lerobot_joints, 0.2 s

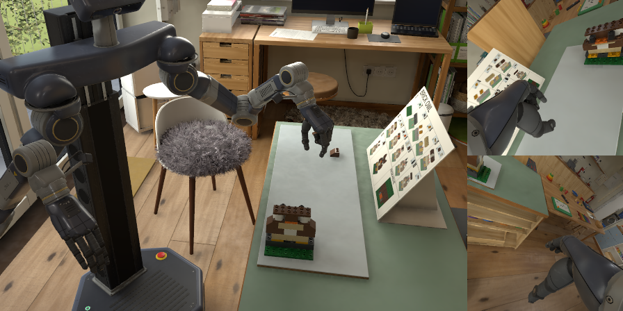R joints 99 47 -62 135 60 -100 11, 335 -329 895, 0 0 -100, 100 1 0, 96, tips 15 -12 123, 21 106 124, 4 106 125, -13 107 122, -28 104 102. L joints 66 56 -48 99 54 -92 0, 500 365 911, 1 -1 -100, -99 12 -1, 25, tips 15 -19 124, 15 -75 125, 6 -43 74, -10 -40 66, -21 -39 60. Torso joints 472. Base. Camera 1083 -692 1601, -56 65 -51, 76 65 0
{"right_j1.pos": 98.8, "right_j2.pos": 46.8, "right_j3.pos": -62.3, "right_j4.pos": 134.7, "right_j5.pos": 59.7, "right_j6.pos": -100.1, "right_j7.pos": 10.6, "right_grip.pos": 100, "right_thumb_x.pos": 15.0, "right_thumb_y.pos": -12.0, "right_thumb_z.pos": 123.1, "right_index_x.pos": 21.1, "right_index_y.pos": 105.6, "right_index_z.pos": 124.2, "right_middle_x.pos": 4.0, "right_middle_y.pos": 106.3, "right_middle_z.pos": 125.3, "right_ring_x.pos": -12.5, "right_ring_y.pos": 106.7, "right_ring_z.pos": 121.6, "right_little_x.pos": -28.1, "right_little_y.pos": 104.4, "right_little_z.pos": 102.2, "left_j1.pos": 65.5, "left_j2.pos": 56.4, "left_j3.pos": -47.6, "left_j4.pos": 99.1, "left_j5.pos": 54.2, "left_j6.pos": -92.4, "left_j7.pos": -0.1, "left_grip.pos": 27, "left_thumb_x.pos": 14.7, "left_thumb_y.pos": -18.7, "left_thumb_z.pos": 124.2, "left_index_x.pos": 15.0, "left_index_y.pos": -75.2, "left_index_z.pos": 125.2, "left_middle_x.pos": 6.4, "left_middle_y.pos": -43.2, "left_middle_z.pos": 74.0, "left_ring_x.pos": -9.8, "left_ring_y.pos": -40.3, "left_ring_z.pos": 66.0, "left_little_x.pos": -21.4, "left_little_y.pos": -39.0, "left_little_z.pos": 59.6, "t1.pos": 472.5, "forward.pos": 0.0, "left.pos": 0.0, "turn_left.pos": 0.0}

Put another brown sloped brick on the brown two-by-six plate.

{"right_j1.pos": 98.7, "right_j2.pos": 46.9, "right_j3.pos": -62.2, "right_j4.pos": 134.7, "right_j5.pos": 59.7, "right_j6.pos": -100.2, "right_j7.pos": 10.7, "right_grip.pos": 100, "right_thumb_x.pos": 14.9, "right_thumb_y.pos": -12.0, "right_thumb_z.pos": 123.1, "right_index_x.pos": 21.1, "right_index_y.pos": 105.6, "right_index_z.pos": 124.2, "right_middle_x.pos": 3.9, "right_middle_y.pos": 106.3, "right_middle_z.pos": 125.3, "right_ring_x.pos": -12.6, "right_ring_y.pos": 106.7, "right_ring_z.pos": 121.6, "right_little_x.pos": -28.2, "right_little_y.pos": 104.3, "right_little_z.pos": 102.2, "left_j1.pos": 72.9, "left_j2.pos": 53.8, "left_j3.pos": -48.1, "left_j4.pos": 101.6, "left_j5.pos": 49.0, "left_j6.pos": -93.0, "left_j7.pos": 3.8, "left_grip.pos": 27, "left_thumb_x.pos": 14.8, "left_thumb_y.pos": -18.0, "left_thumb_z.pos": 124.2, "left_index_x.pos": 14.9, "left_index_y.pos": -75.7, "left_index_z.pos": 125.3, "left_middle_x.pos": 6.6, "left_middle_y.pos": -43.2, "left_middle_z.pos": 73.6, "left_ring_x.pos": -9.9, "left_ring_y.pos": -40.8, "left_ring_z.pos": 65.7, "left_little_x.pos": -21.2, "left_little_y.pos": -39.0, "left_little_z.pos": 59.7, "t1.pos": 472.1, "forward.pos": 0.1, "left.pos": -0.1, "turn_left.pos": 0.0}
